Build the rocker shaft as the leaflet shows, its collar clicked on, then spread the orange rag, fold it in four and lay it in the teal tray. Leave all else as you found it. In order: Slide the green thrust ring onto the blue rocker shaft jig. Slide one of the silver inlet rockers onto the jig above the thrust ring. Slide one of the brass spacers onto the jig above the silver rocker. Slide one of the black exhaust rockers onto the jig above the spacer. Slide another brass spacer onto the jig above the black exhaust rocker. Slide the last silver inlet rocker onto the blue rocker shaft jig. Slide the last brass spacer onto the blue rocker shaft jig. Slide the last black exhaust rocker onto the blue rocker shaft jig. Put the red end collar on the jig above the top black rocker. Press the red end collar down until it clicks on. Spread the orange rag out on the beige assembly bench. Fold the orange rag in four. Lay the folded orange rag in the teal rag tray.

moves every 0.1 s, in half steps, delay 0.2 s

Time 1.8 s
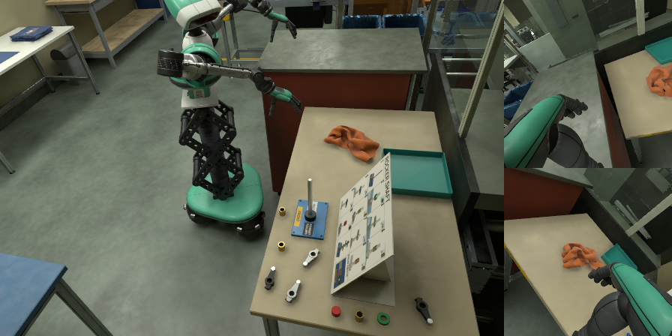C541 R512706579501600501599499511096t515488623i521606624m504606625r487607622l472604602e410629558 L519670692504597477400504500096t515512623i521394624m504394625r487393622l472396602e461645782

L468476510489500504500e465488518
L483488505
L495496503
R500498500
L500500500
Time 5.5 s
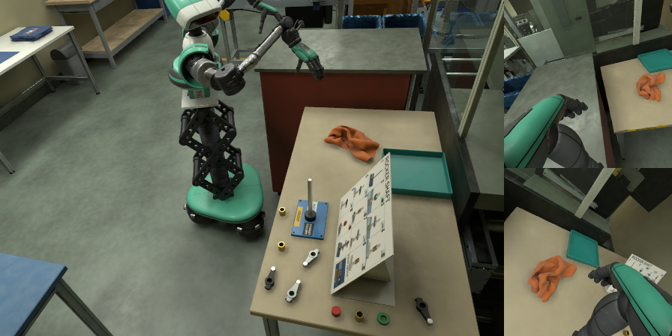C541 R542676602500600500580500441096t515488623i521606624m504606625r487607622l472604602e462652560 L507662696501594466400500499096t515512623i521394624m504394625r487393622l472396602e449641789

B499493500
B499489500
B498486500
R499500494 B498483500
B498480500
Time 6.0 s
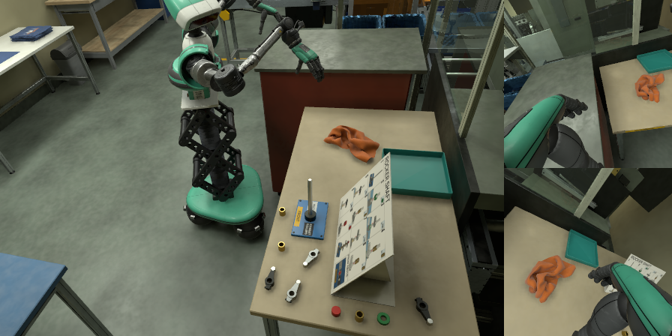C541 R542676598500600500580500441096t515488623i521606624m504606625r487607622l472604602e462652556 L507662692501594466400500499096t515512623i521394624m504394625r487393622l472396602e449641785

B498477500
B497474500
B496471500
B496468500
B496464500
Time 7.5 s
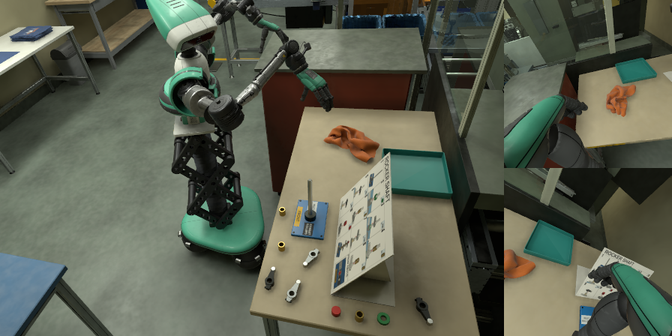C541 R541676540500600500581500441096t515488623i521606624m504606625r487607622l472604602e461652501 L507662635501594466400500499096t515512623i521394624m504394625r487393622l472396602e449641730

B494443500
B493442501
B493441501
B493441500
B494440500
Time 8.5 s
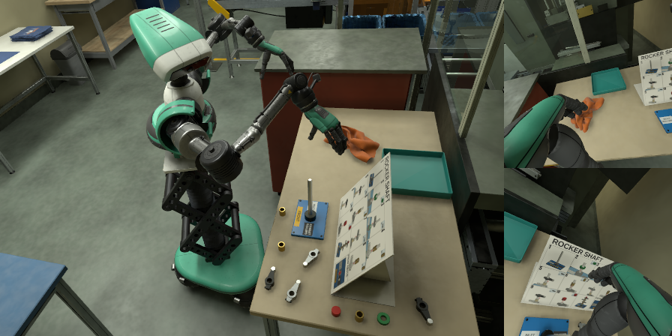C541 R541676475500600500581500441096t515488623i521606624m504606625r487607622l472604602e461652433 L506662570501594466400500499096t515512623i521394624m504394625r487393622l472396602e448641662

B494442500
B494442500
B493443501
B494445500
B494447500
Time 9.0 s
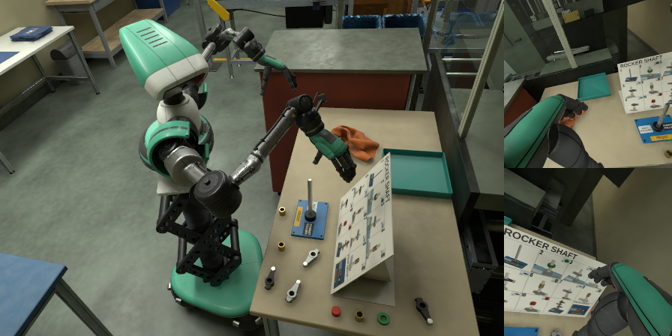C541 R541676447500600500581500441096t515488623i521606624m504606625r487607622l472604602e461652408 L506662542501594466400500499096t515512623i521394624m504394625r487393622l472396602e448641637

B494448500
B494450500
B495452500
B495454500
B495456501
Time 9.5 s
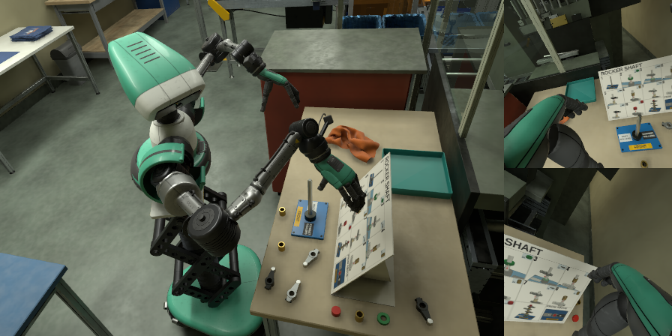C541 R540676420500600500581500441096t515488623i521606624m504606625r487607622l472604602e460652380 L506662514501594466400500499096t515512623i521394624m504394625r487393622l472396602e447641609

B495458500
B496461500
B496464500
B496466500
B497469500
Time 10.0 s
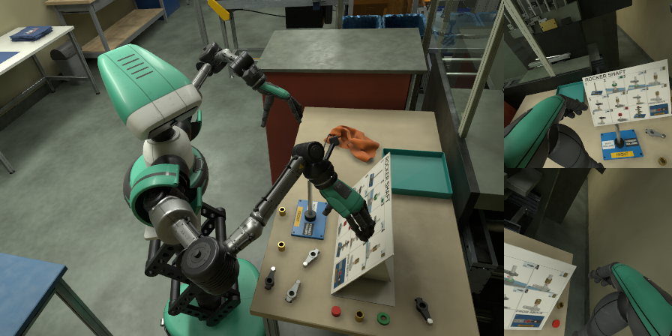C541 R540676397500600500581500441096t515488623i521606624m504606625r487607622l472604602e460652357 L505662492501594466400500498096t515512623i521394624m504394625r487393622l472396602e447641586

B497472500
B497475500
B498479500
B498482500
B498485500
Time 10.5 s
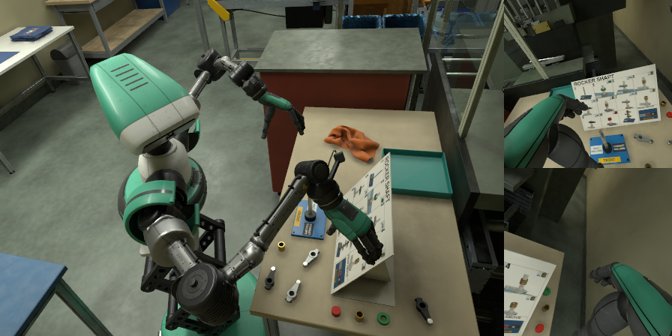C541 R540676382500600500581500441096t515488623i521606624m504606625r487607622l472604602e460652341 L505662476501594466400500498096t515512623i521394624m504394625r487393622l472396602e447641570

B499488501
B499492500
B499495500
hold
hold
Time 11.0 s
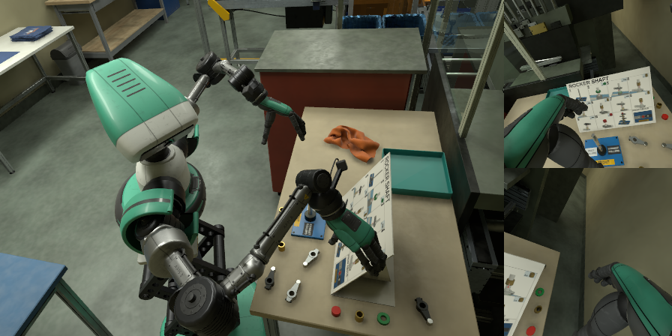C541 R540676375500600500581500441096t515488623i521606624m504606625r487607622l472604602e460652334 L505662470501594466400500498096t515512623i521394624m504394625r487393622l472396602e447641563

hold
hold
hold
hold
R500504500e504512501 L500504500e507514501
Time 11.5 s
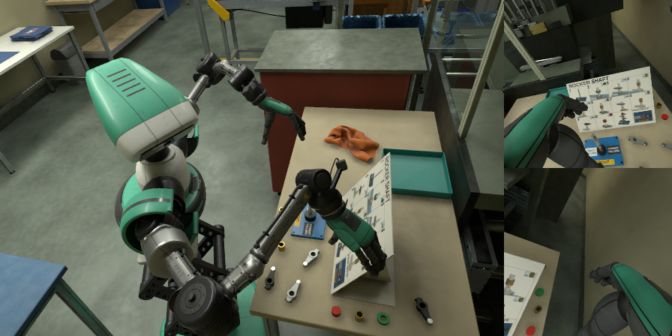C541 R540676376500600500581500441096t515488623i521606624m504606625r487607622l472604602e460652334 L505662470501594466400500498096t515512623i521394624m504394625r487393622l472396602e447641562

R502516501e510534500 L502516501e518538499
R502532501e514556501 L502532501e527562499
R503544500e517572501 L503544500e530576498
R503554500499500502500e517578501 L503552500e532584498
R500558500e516576500 L503556500500500503500e530580498
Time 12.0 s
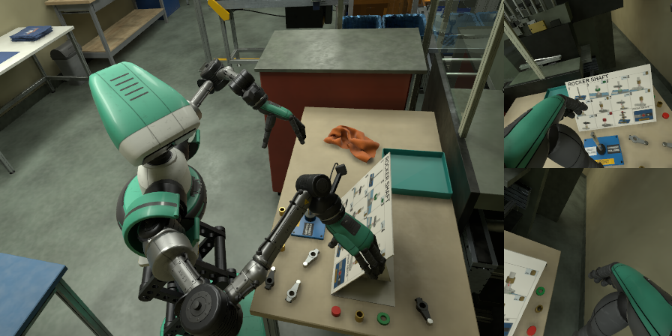C541 R540681376500600500581500441096t515488623i521606624m504606625r487607622l472604602e462659334 L505667470501594466400500498096t515512623i521394624m504394625r487393622l472396602e450648563

R500552500e513570500 L501552498e527574499
R500546500e513566500 L498546499e525568497
R500544500e513562500 L500546500e524566499
R499544502502500501500e513562500 L500546500e523566498
R500540500e513558500 L500540500e523558498
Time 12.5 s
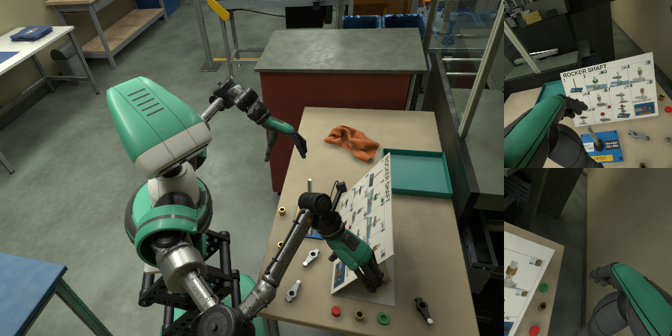C541 R541695376500600500581500441096t515488623i521606624m504606625r487607622l472604602e465678334 L506681470500594466400499498096t515512623i521394624m504394625r487393622l472396602e457668562

R502540501e514558501 L500538500e524558496
R500546500e514564501 L498544499e527566496
R499540502e514560501 L498540499e525562495
R499532502e514550501 L500532500e522550495
R497532500e514552501 L497532500e526554493
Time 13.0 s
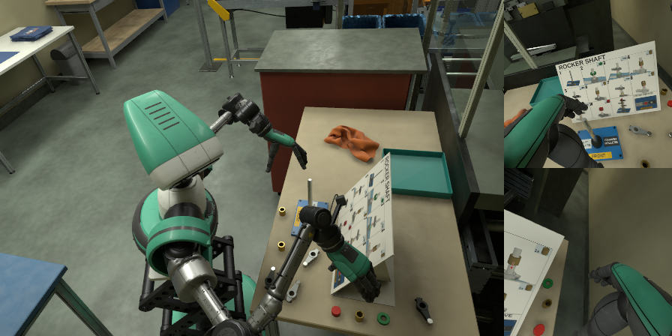C541 R541707376499600501581501441096t515488623i521606624m504606625r487607622l472604602e469695334 L506692470500594466400499498096t515512623i521394624m504394625r487393622l472396602e464685561

R496530499e513550500 L496532499501500498500e532558490
R498520499498500499500e511538499 L496522499e531550487
R498504499 Le523530488
L497498500
hold
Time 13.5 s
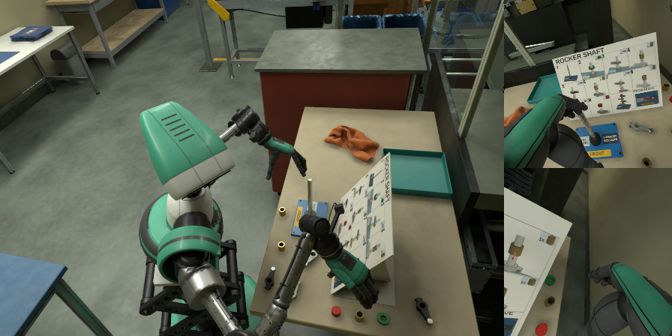C541 R541714376500600500581500441096t515488623i521606624m504606625r487607622l472604602e472707334 L505700470501594466400500498096t515512623i521394624m504394625r487393622l472396602e471699559

R497502500
hold
hold
Ri499500500m500495500r500499500
Ri497500500m500471496r500482501l500495503
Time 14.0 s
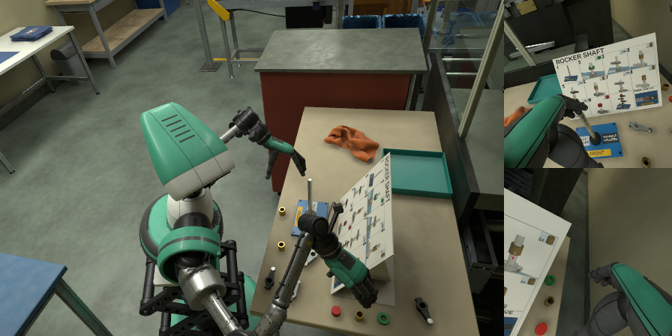C541 R540713376500600500581500441096t515488623i521606624m504606625r487607622l472604602e472708334 L505699470501594466400500498096t515512623i521394624m504394625r487393622l472396602e472700558

Ri496500500m501447477r501452490l503467506
Ri496500500m502449460r502439461l507440489
Ri497500500m502472457r502459450l507445459
Rm501491473r501485464l502474455
Rm500499490r501498483l501496475
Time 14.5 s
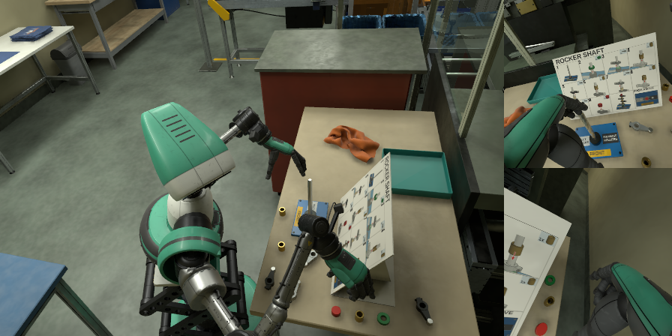C541 R540713376500600500581500441074t515488623i516605624m505548593r489545595l477552600e472708334 L505699470501594466400500498096t515512623i521394624m504394625r487393622l472396602e472700558

Rm500499497l500501491
Rr500501496l500500496
Rr500500498l500501497 Li499500500m500505500r500501500
Rr500500498 Li497500500m500529496r500518501l500506503
Rr500500499 Li496500500m501553477r501548490l503533506
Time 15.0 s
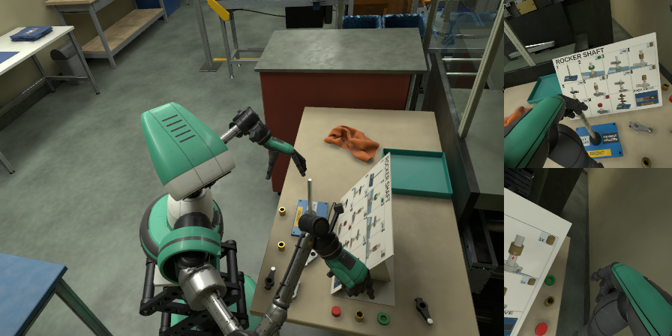C541 R540713376500600500581500441071t515488623i515604624m506543574r490540567l478539561e472708334 L505699470501594466400500498096t515512623i521394624m504394625r487393622l472396602e472700558

Li496500500m502551460r502561461l507559489
Li497500500m502528457r502541450l507555460
Lm501509473r501515460l502527456
Lm500501490l501504472
Lm500501497l500499490
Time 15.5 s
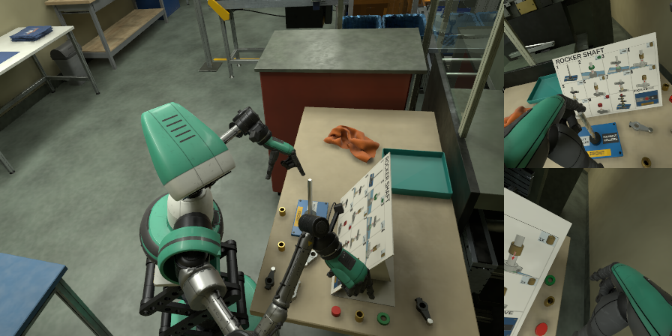C541 R540713376500600500581500441071t515488623i515604624m506543574r490540566l478539560e472708334 L505699470501594466400500498072t515512623i516395624m506455580r489459577l478462578e472700558

R500500497501498498500t500502501i500498501 L500498500500502500500t500498501i500502501r501500498l501499496
R497500475504492498500t500507501i500492501 L498476509497510497500t500493501i500507501
R493500448505484497500t500512501i500488501 L495454519495520496500t500488501i500512501
R490504420509476495500t500513501i500488496 L488460540495528496500t500487501i500513500
R491510403512470494500i500489490 L483488559494534495500i500511500
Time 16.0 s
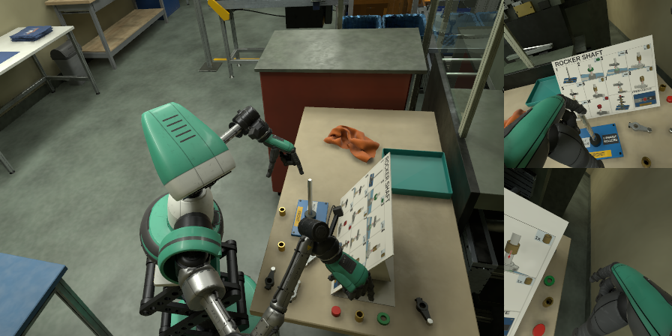C541 R540714372500600502583500444064t515491624i515597626m506543574r490540566l478539560e470708332 L505696472500594465400501503064t515508624i515402626m506457574r490460567l479461560e472700559

R497522399512466494500i500488483 L484530561493536497500i500512500
R504536406512466494500t500501497i500493488 L488566552493536497500t500497498i500512500
R516556420513466493500t500506493i500497493e422480491 L494588536491536498500t500491499i500506500
R526574436513468493500t500511485i500499498 L496596527491536498500t500489500i500505500
R536586459514468496500t500511485i500500499 L498598522493536499500t500488500
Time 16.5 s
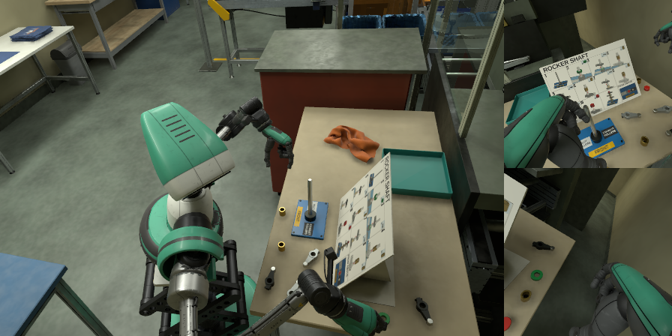C541 R540720349503599512595501470042t515504624i516579609m506543574r490540566l478539560e441701323 L501701485492592461406506533040t515495624i515422626m506457574r491460566l479461560e455711570

R542592483513466497500t500505498i500496499m500500499r500500499l501500499 L499596517493536499500t500498500i500505499r500500499
R548590511513466497500t499495505i500499500m500501500r500501500l501500500 L501598514493536499500i500501500
R550584533514466499500t500500496r500500501 L500600513493536499500t500497500
R551574554513466500500t500502497i500499500r500500499 L501600511493536499500i500503500
R551564567513468500500t500499497i500501500r500499500 L502598507492536501500t500499500i499500500
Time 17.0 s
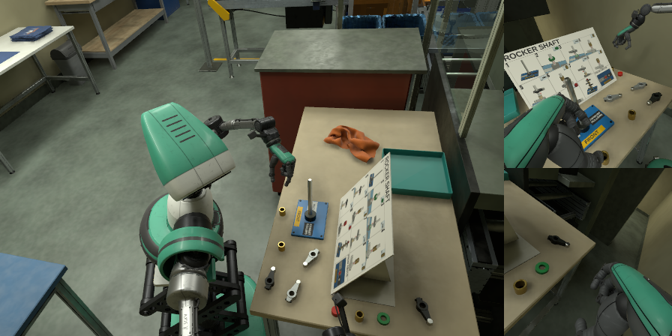C541 R550742344500597524600500500032t515513615i516576607m506544574r490540566l479539559e441702323 L500727489479589459422510561029t515486624i515426625m506457574r491460566l479461560e434718577

R548554577513468500500t500499500i500501500m500499500r499500500 L502584504493530502500t500499500e510536490
R545542581513468503500t500502499i500497499m500499499r500500499l500500499 L500566503494524501500i500498500e510530490
R536528573510472503500t500501498i500501500m500499500r500501500l500499500 L499538502498514499500i500499500
R526518557507480501500t500500499i500499500
R513508531504490501500t501501497i500502500r500500501
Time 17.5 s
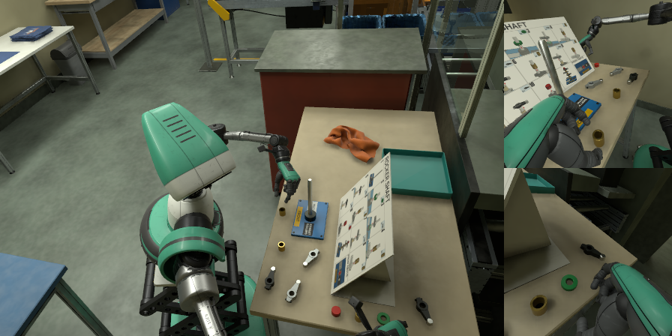C541 R563756363489593534595500530029t516515610i516575607m506543574r490540565l479539559e460712327 L500749491467585460441514579026t515482624i515426625m506457574r491460566l479461560e434727575

Rt500501498i500501500
Rm500501500l500501500 L499498502500500500500
hold
R500500500 L500500500
R500502503
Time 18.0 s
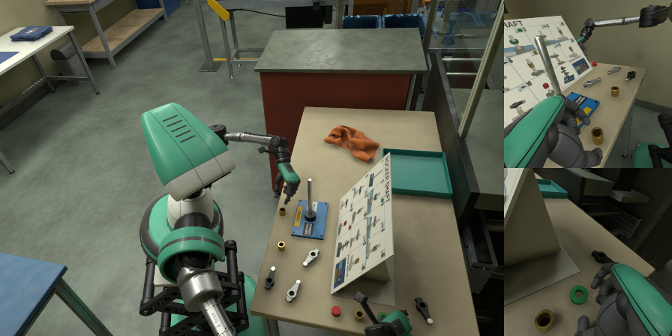C541 R565758369486593535593500536029t516516607i516577607m506544574r490540566l478539560e467716331 L500749491467586460442514580025t515482624i515425625m506457574r491460566l479461560e434728575

R507506513
R514514524498500499500
R516524528
R512534523
R507534513
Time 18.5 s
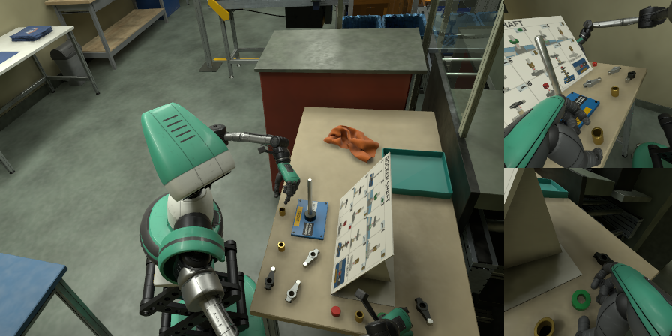C541 R567760372487593535593500536029t516516607i516577607m506544574r490540566l478539560e468717332 L500749491467586460441514580025t515482624i515425625m506457574r491460566l479461560e434728574

R502530504
R500518500
R499516502
R500516503500498500500
hold
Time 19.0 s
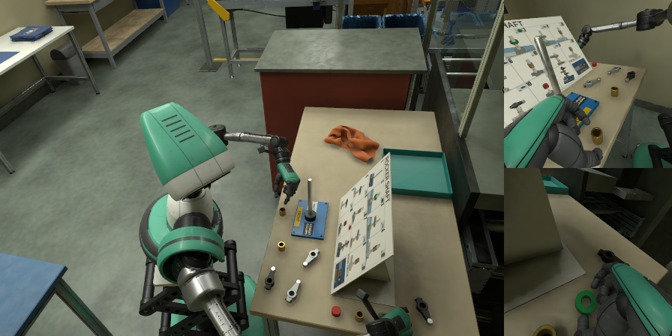C541 R568765374487593535593499536029t517517607i516577607m506544574r490540566l478539560e470719334 L500749491467586460442514580025t515482624i515425625m506457574r491460566l479461560e434728574

hold
R499512502t499502500i500498501
R499508502t500508500i501493501
Rt500510500i501491501
Rt499503499i500498499m500500499r500500499l500500499
Rt499504499i500497499m500500497r500500497l500500497
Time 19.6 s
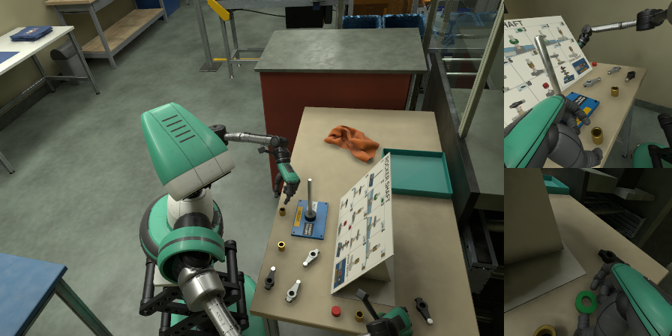C541 R568765375487593535593499537022t517521606i517573607m506544574r490540566l478539560e470719334 L500749491467586460441514580025t515482624i515425625m506457574r491460566l479461560e434728574

Rt500506498i501495498l501500497
Rt500505499m500500497r500500497
Rt500507499i501494499m500500497r500500497l501501498
Ri501493499m500500497r500500497l501501498
R499500502m500500497r500500497l500500498
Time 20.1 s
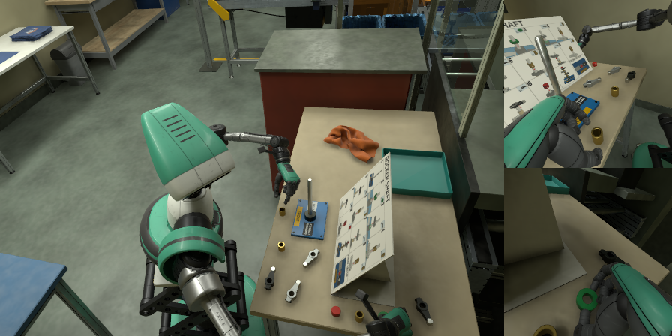C541 R568765375487593535593499537018t518525605i517570606m506544570r490540563l479539557e470719334 L500749491467586460442514580025t515482624i515425625m506457574r491460566l479461560e434728574

R497480500t500507498i501493498m500500497r500500497l500500498
R492454501
R472426503500498500500t500505499i501495499m500500497r500501497l500501498
R452412505500496500500t499503499i500497499r500501498
R441408509500494500500m500501498r500501499
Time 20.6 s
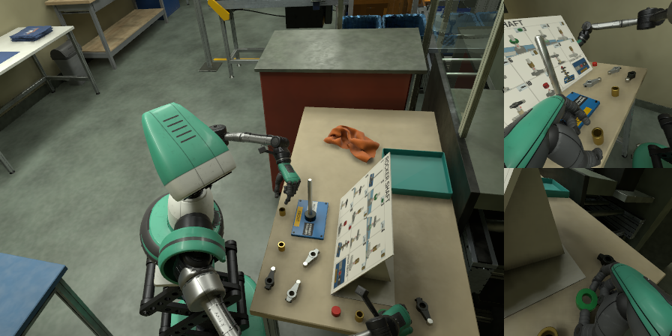C541 R567759375487593535593500537018t518525606i517570607m506544566r490540559l479540553e469718333 L500749491467586460441514580025t515482624i515425625m506457574r491460566l479461560e434728574

R439408512502494501500t500504499i500496499r500502499
R438410519502494501500t501505498i501495498l500501499
R437412526502494501500t501506498i501494498
R437414536502494501500t501507498m500500499r499501499
R438418545502494501500t501508498i501493498
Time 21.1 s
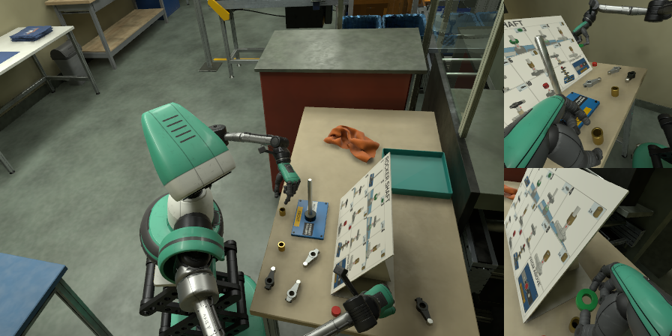C541 R552736378486593534591499541018t517525606i517570607m506545564r490542556l478542551e459710327 L500749491467586460441514580025t515482624i515425625m506457574r491460566l479461560e434728574

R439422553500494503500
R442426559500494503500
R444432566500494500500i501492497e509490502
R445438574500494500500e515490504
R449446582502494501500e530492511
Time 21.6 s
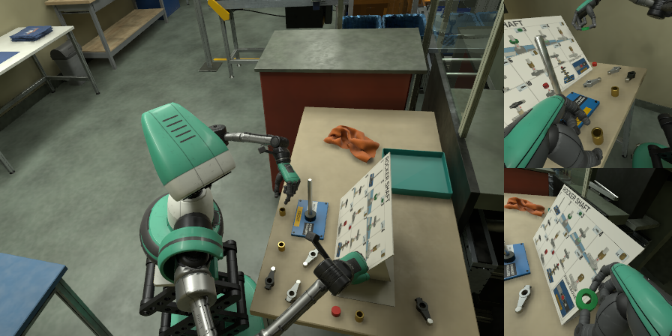C541 R536715391484593533589500545018t517525606i517570607m506545563r490543556l478542551e455706326 L500749491467586460441514580025t515482624i515425625m506457574r491460566l479461560e434728574

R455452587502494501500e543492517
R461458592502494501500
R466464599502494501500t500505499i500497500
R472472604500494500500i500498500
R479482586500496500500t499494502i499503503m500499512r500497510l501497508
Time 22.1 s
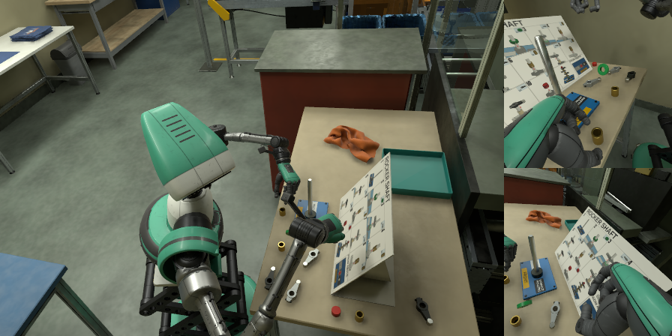C541 R523702414482593533587499550007t518532604i518562605m506545563r490543556l478542551e464704329 L500749491467586460441514580025t515482624i515425625m506457574r491460566l479461560e434728574

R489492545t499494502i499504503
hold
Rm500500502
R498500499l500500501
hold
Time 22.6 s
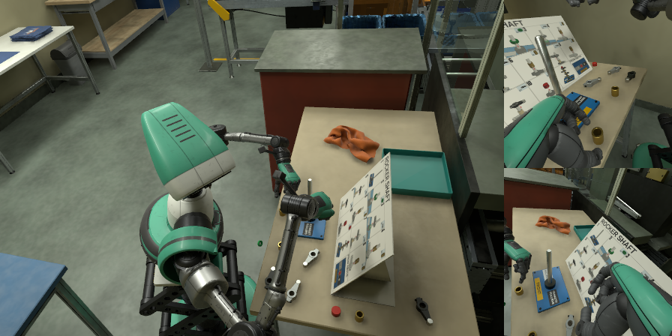C541 R520699428481593532586500552011t517529606i517566608m506544574r490540565l479539559e476703336 L500749491467586460442514580025t515482624i515425625m506457574r491460566l479461560e434728574

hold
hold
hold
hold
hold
